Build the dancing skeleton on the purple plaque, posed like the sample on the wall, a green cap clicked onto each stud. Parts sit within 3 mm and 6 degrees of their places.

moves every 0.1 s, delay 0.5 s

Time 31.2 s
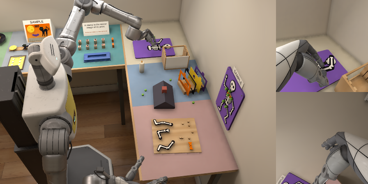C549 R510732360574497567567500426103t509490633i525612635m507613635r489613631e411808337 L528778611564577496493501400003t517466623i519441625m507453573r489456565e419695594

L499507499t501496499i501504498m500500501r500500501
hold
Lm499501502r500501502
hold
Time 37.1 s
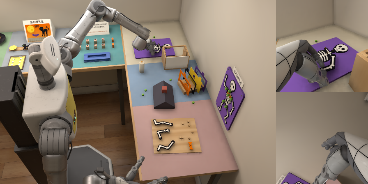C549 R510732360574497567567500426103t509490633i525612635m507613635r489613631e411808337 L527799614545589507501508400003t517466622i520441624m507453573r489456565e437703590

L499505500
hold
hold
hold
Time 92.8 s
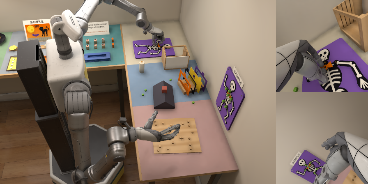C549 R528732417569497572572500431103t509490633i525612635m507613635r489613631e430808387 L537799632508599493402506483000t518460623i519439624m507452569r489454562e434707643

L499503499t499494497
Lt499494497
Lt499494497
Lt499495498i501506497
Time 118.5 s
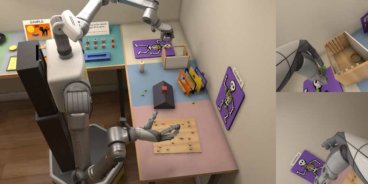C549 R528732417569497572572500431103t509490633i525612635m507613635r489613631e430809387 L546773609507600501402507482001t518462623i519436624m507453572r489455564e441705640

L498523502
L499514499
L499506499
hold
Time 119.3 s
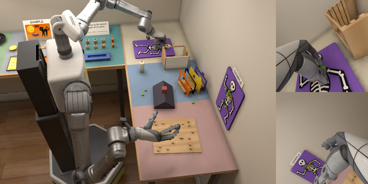C549 R528732417569497572572500431103t509490633i525612635m507613635r489613631e430809387 L540799624507600501403507479001t518462623i519436624m507453572r489455564e436716643

L500499499
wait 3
L499500499
L499502499
L499503499
L499503500
L499503500
L499502499
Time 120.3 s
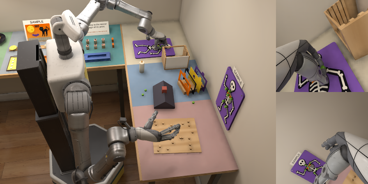C549 R528732417569497572572500431103t509490633i525612635m507613635r489613631e430809387 L540800624507600501403507479001t518462623i519436624m507453572r489455564e436716643

L500501499
hold
hold
L499500500t500496498i500504498
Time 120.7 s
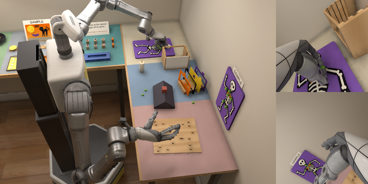C549 R528732417569497572572500431103t509490633i525612635m507613635r489613631e430809387 L540801624507600501403507479001t518462623i519436624m507453572r489455564e436717643

Lt500499500i500501500
Lt500501500i500499500
hold
Lt500501500i500499500
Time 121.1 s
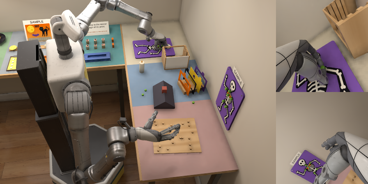C549 R528732417569497572572500431103t509490633i525612635m507613635r489613631e430809387 L540802624507600501403507479001t517462623i519437624m507453572r489455564e437717643

L500498499t500501500i500499500
L500491499t500503500i500497500
L499483499t499507500i499494500m500500503r500501502
L500471497t499509499i499491499m500500505r500501504
L501461493t498510499i498490499m500500506r500501505e497480499
L504453485501500500500i499492499m499500505r500500504
L507452476r500500503
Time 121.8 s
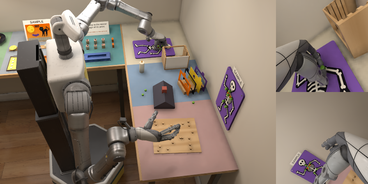C549 R528733417569497572572500431103t509490633i525612635m507613635r489613631e430809387 L540802624507600501403507479004t517464623i519435624m507453572r489455564e437717643

L511456467m500500502
L513462461501500501500m500500501
L515471455502500501500r500500501
L517479451
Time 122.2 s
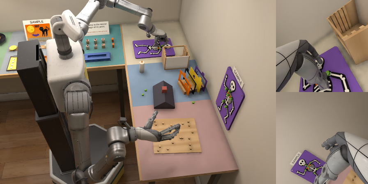C549 R528732417569497572572500431103t509490633i525612635m507613635r489613631e430809387 L540791622507600501403507479017t516473622i518426624m507453576r490457568e435712643

L518488448501500500500
L518495447502500500500
L518498447
L518499447502500500500e543498471
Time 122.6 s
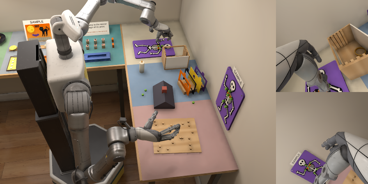C549 R528732417569497572572500431103t509490633i525612635m507613635r489613631e430809387 L545773610507600502403507478023t515477622i517422623m507453580r490457571e440705640

L517499447e542497468
L517499446502500500500
L517499447
L518499447501500500500
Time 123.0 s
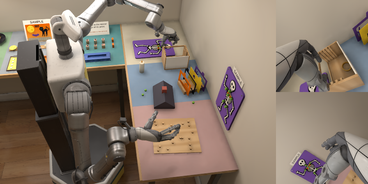C549 R528733417569497572572500431103t509490633i525612635m507613635r489613631e430809387 L552768589506600505403507478023t515477622i517422623m506453580r489457571e455703633

L518499448501500500500
L517499447502500500500
L517499448
L517499448501500500500
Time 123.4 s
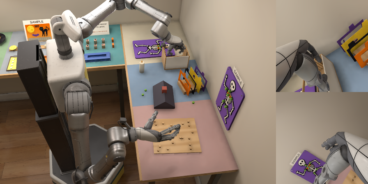C549 R528733417569497572572500431103t509490633i525612635m507613635r489613631e430809387 L559768567506600507403507478023t515477622i517422623m506453580r489457571e472702620

L517499448501500500500
L517500448
L517504449502500499500
L516511451
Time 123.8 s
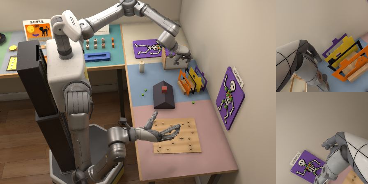C549 R528733417569497572572500431103t509490633i525612635m507613635r489613631e430809387 L567768544505599509403507478023t515477622i517422623m506453580r489457571e486703602

L513525460
L510539470
L507547480500501499500
L504548488
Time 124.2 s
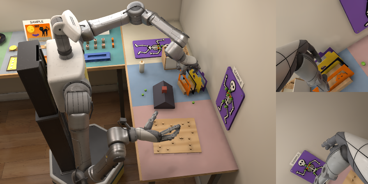C549 R528733417569497572572500431103t509490633i525612635m507613635r489613631e430809387 L574768522504599511403506478023t515477622i517422623m506453580r489457571e497704581

L502542494500500499500
L500535497
L499524500
L498515501
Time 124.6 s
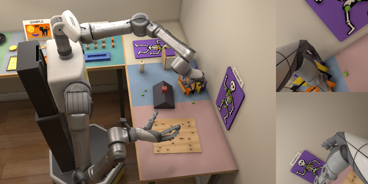C549 R528733417569497572572500431103t509490633i525612635m507613635r489613631e431809387 L580778504504599513403506478023t515477622i517422623m506453580r489457571e502711562

L499507502
L499502501500500500500
hold
hold
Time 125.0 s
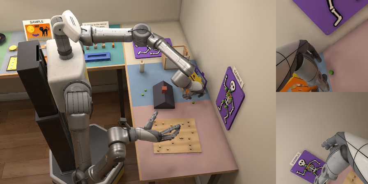C549 R528733417569497572572500431103t509490633i525612635m507613635r489613631e431809387 L582796500504599513403507478023t515477622i517422623m506453580r489457571e503722554

hold
hold
hold
L498498502
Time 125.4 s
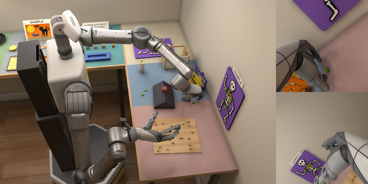C549 R528733417569497572572500431103t509490633i525612635m507613635r489613631e430809387 L582800500504599513403507479023t515477622i517422623m506453580r489457571e503724554

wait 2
L499499501
hold
L499501501t500497500i500503500
L499504501t501495500i501504500
L499507501i501504500
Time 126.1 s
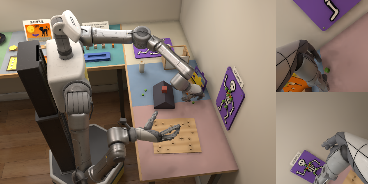C549 R528733417569497572572500431103t509490633i525612635m507613635r489613631e430809387 L582800500504599513403507479023t515477622i517422623m506453580r489457571e503724554

L499508500t501496500i501504500
L498508500t501496500i500504500
L498507501t501496500i500504500
L498504501t501496500i500504500
Lt500496500i500504500
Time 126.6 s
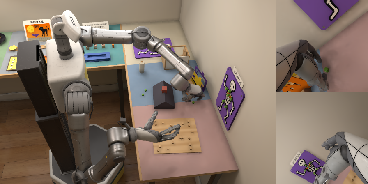C549 R528733417569497572572500431103t509490633i525612635m507613635r489613631e430809387 L582802500504599513403507479018t516474622i518425623m506453580r489457571e503725554

L499499500t500496500i500504500
Lt500496500i500504500
Lt501496500i501505500
Lt501496500i501505500
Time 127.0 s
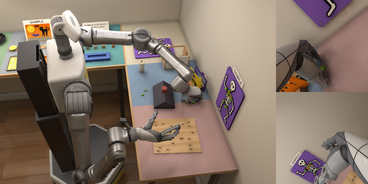C549 R528733417569497572572500431103t509490633i525612635m507613635r489613631e430809387 L582805500504599513403507479012t517469622i518429623m507453580r489457571e503727553

Lt501496500i501505500
Lt499500500i500501499
L499495501t500498499i500504498m500500498r500500498
L498489501t500498499m500500496r500500497
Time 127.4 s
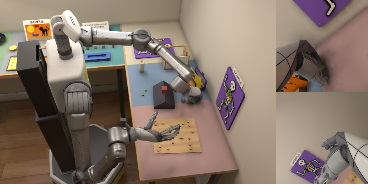C549 R528733417569497572572500431103t509490633i525612635m507613635r489613631e430809387 L582805500504599513403507479005t517464622i518433624m507453580r489457571e503727553

L498478501t500496499r500500497
L498467502m500500497r500500497
L498456504m500500497r500500497e500479509
L497450507m500500497r500500497
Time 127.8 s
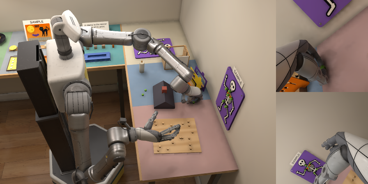C549 R528733417569497572572500431103t509490633i525612635m507613635r489613631e430809387 L582805500504599513403507479002t517463622i519435624m507453580r489457571e503727553

L496447511r500499497
L494448516m500499498
L491456525500499500500
L487469536
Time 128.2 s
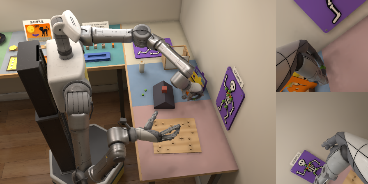C549 R528733417569497572572500431103t509490633i525612635m507613635r489613631e430809387 L582795501504599513403507479002t518462622i519436623m507453575r490456568e503722555

L484482545500498500500
L483492551
L482499552500498501500
L482501552
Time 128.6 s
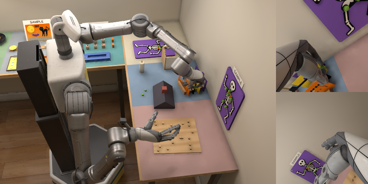C549 R528733417569497572572500431103t509490633i525612635m507613635r489613631e430808387 L580774506505599513403507479002t518462622i519436623m507453572r489456564e502710562

L482500552500498501500e480501543
L482500553
L482500553501498501500
L482500553
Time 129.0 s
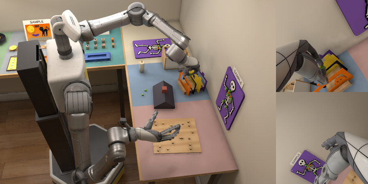C549 R528733417569497572572500431103t509490633i525612635m507613635r489613631e430808387 L574767525505599513403508477002t518462622i519436623m507452572r489455564e497702580

L482499552500498500500
L482499552
L482499552500498501500
L482499551
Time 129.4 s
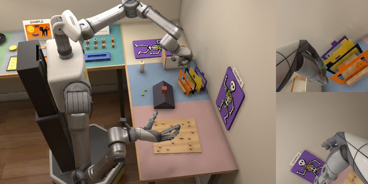C549 R528733417569497572572500431103t509490633i525612635m507613635r489613631e430808387 L567768546504599513404508475002t518462622i519436623m507452572r489455564e488702599

L482501551
L482502552500498500500
L482503552
L482505551500498500500
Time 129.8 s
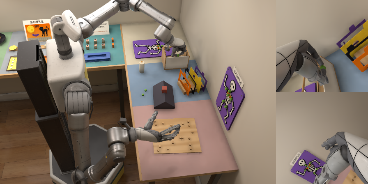C549 R528733417569497572572500431103t509490633i525612635m507613635r489613631e430808387 L561768568504599514404508472002t518462622i519436623m507452572r489455564e476701615

L483508551
L483510550500498500500
L483513549
L483516547500499500500
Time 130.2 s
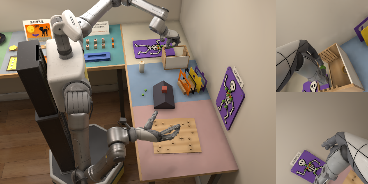C549 R528733417569497572572500431103t509490633i525612635m507613635r489613631e430808387 L554768590503599514405507470002t518462622i519436623m507452572r490455564e462701627

L484521547500499500500
L484525545500498500500
L486529540
L488533534
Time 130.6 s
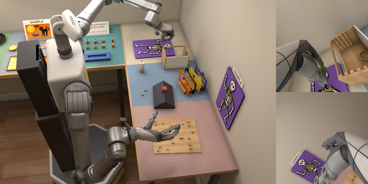C549 R528732417569497572572500431103t509490633i525612635m507613635r489613631e430808387 L547772611503599514406507468002t518462622i519436623m507452572r490455564e448702636

L490534526e498510502
L493531516e501511501
L497524507500499499500e504510500
L498518502e504510500
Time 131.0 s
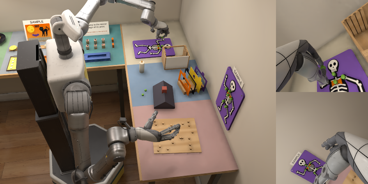C549 R528732417569497572572500431103t509490633i525612635m507613635r489613631e430808387 L541782631502599514406507466002t518462622i519436623m507452572r489455564e438706641

L499510500
hold
hold
hold
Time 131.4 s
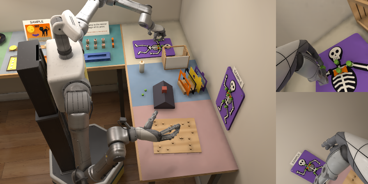C549 R528732417569497572572500431103t509490633i525612635m507613635r489613631e431809387 L538796641502599513406507466002t518462622i519436623m507452572r490455564e435710643

hold
L499499499
L500499498
hold
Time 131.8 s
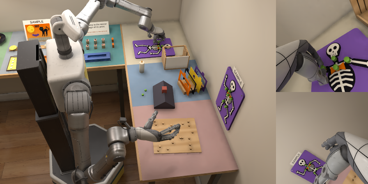C549 R528732417569497572572500431103t509490633i525612635m507613635r489613631e430808387 L538800641503599513407507465002t518462622i519436623m507452572r489455564e436713643

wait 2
L499500498
L499502498
L499503499
L499503499
L499503499
L499502499
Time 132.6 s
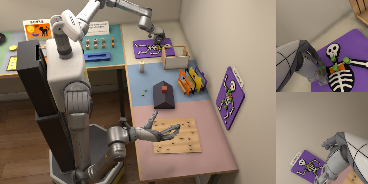C549 R528732417569497572572500431103t509490633i525612635m507613635r489613631e430808387 L538800641503599513407507465002t518462622i519436623m507452572r489455564e436713643

hold
hold
L499500500t500497499i500502500
Lt500499500i500501500
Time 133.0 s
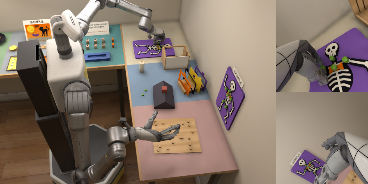C549 R528732417569497572572500431103t509490633i525612635m507613635r489613631e430808387 L538801640503599513407507465002t518462622i519436623m507452572r489455564e437714643

Lt500501500i500500499
Li500499499
L500499499t500501500
L500497499t500501500i500499500
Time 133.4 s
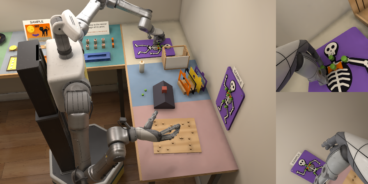C549 R528732417569497572572500431103t509490633i525612635m507613635r489613631e430808387 L538802640503599513407507465002t518462622i519436623m507452572r489455564e437714643

L499491499t499504500i499497500
L499483498t499507500i499494500m500500503r500500502
L497472493t499510500i499491500m500501505r500501504
L495463485t499510500i499490500m500500506r500501505
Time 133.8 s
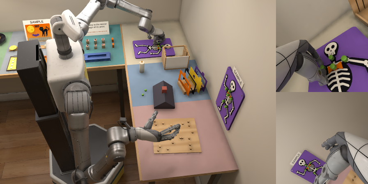C549 R528732417569497572572500431103t509490633i525612635m507613635r489613631e430808387 L538802640503599513407507465003t517463622i519435623m507452572r490455564e437714643

L492461472m500500505r500501505
L490464462499499500500
L489469454m500500502
L487474450498499500500
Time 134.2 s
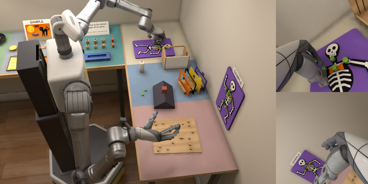C549 R528732417569497572572500431103t509490633i525612635m507613635r489613631e430808387 L538799640503599513407507465009t517467622i518432623m507452572r489456564e436713643

L486480448e508488495
L486484446
L486487445498499500500
L486490444
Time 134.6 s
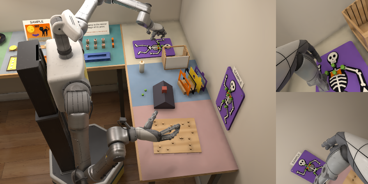C549 R528732417569497572572500431103t509490633i525612635m507613635r489613631e430808387 L535784630503599513407508465023t515476622i517422623m507453579r490457570e433706643

L486493444498500500500
L486496445498500500500
L486498445498499500500
L485500444
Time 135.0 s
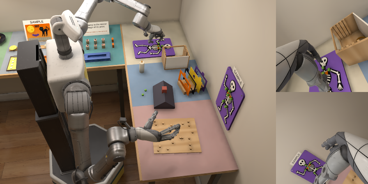C549 R528733417569497572572500431103t509490633i525612635m507613635r489613631e431809387 L529775609504599512407508464023t515477622i517422623m507453580r490457571e435701641

L485502444499499500500e544501477
L486504445498499500500e545502473
L486507446
L486510447499500500500
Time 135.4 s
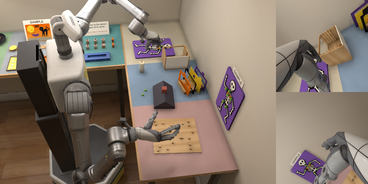C549 R528733417569497572572500431103t509490633i525612635m507613635r489613631e431809387 L524772586505599509408508463023t515477622i517422623m507453580r490457571e444700638

L486512447498500500500
L486515447498499500500
L485519449
L486523451499499499500e540515446
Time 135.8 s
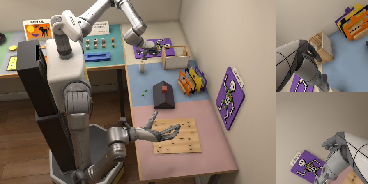C549 R528733417569497572572500431103t509490633i525612635m507613635r489613631e430809387 L518773563505600507408508461023t515477622i517422623m507453580r490457571e461701628

L488527456e533510448
Re501500500 L489530461498500499500e527504447
L492531473e518509461
L494528484499500500500
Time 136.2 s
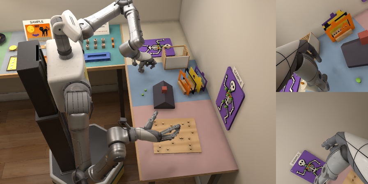C549 R528733417569497572572500431103t509490633i525612635m507613635r489613631e431809387 L512778541506600505409507460023t515477622i517422623m507453580r490457571e481707611

L496523493
L498515498
L499507500
hold
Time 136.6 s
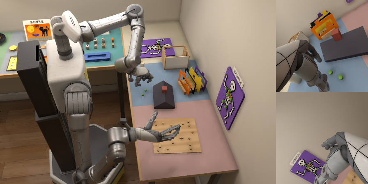C549 R528733417569497572572500431103t509490633i525612635m507613635r489613631e431809386 L507790521507600504409507459023t515477622i517422623m507453580r490457571e495712588

hold
hold
hold
hold
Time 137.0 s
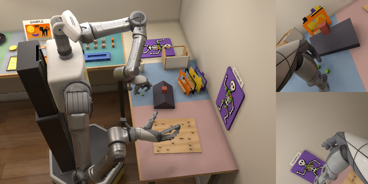C549 R528733417569497572572500431103t509490633i525612635m507613635r489613631e431809386 L505800517506600503409507459023t515477622i517422623m507453580r490457571e498718581

L499499502
L499500502
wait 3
L499502500t500497500i500503500
L499505500t501495500i500504500
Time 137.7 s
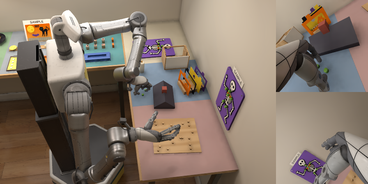C549 R528733417569497572572500431103t509490633i525612635m507613635r489613631e431809386 L505800517506600503409507459023t515477622i517422623m507453580r490457571e498718581

L499508501i501504500
L499509501t501496500i501504500
L499507501t501496500i501504500
L499505500t501496500i500504500
Lt501496500i500504500
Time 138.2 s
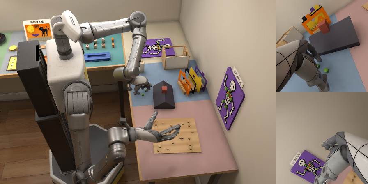C549 R528733417569497572572500431103t509490633i525612635m507613635r489613631e431809386 L505801517506600503409507459023t515476622i517422623m507453580r490457571e498718581

Lt501496500i500504500
Lt500496500i500504500
Lt500496500i500504500
Lt501496500i501504500
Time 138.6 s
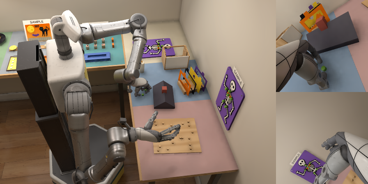C549 R528733417569497572572500431103t509490633i525612635m507613635r489613631e431809386 L505804517506600503409507459014t516471622i518427623m507453580r490457571e498721581

Lt501496500i501504500
Lt501496500i501504500
L499498501t500499500i500501500
L499492501t500497499i500503498m500500498r500499498
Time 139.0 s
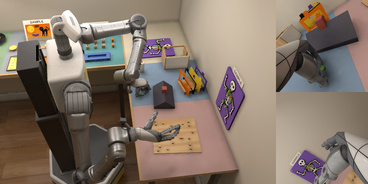C549 R528733417569497572572500431103t509490633i525612635m507613635r489613631e431809386 L505805517506600503409507459007t517466622i518432623m507453580r490457571e498722581

L499485502m500500496r500500497
L500473506t500496499i500505498r500500497
L500464512500499500500m500500497r500500497
L501459523m500500497r500500497
